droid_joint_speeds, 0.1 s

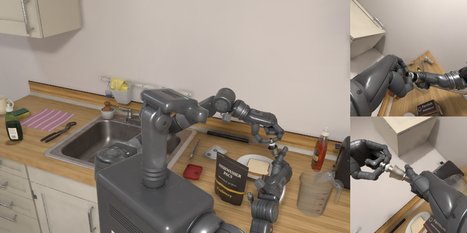R joints 16 7 -18 119 -10 -20 91, 525 -63 231, 62 78 11, 67 -59 44, 0, tips 64 96 78, 23 43 57, 5 42 52, -12 41 47, -28 39 50. L joints 84 20 -51 99 76 -64 8, 480 -76 314, 22 -41 -89, -37 81 -46, 3, tips 18 -34 106, 18 -60 108, 6 -43 64, -10 -41 57, -22 -41 52. Torso joints 315. Base. Camera -418 -475 865, 64 62 -45, 70 -71 2

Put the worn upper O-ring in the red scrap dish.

[0.00, 0.00, 0.00, 0.00, 0.00, 0.00, 0.00, 1.00, 0.000, 0.000, 0.000, 0.000, 0.000, 0.000, 0.000, 0.000, 0.000, 0.000, 0.000, 0.000, 0.000, 0.000, 0.000, 0.00, 0.00, 0.00, 0.00, 0.00, 0.00, 0.00, 1.00, 0.000, 0.000, 0.000, 0.000, 0.000, 0.000, 0.000, 0.000, 0.000, 0.000, 0.000, 0.000, 0.000, 0.000, 0.000, 0.000, 0.000, 0.000, 0.00]
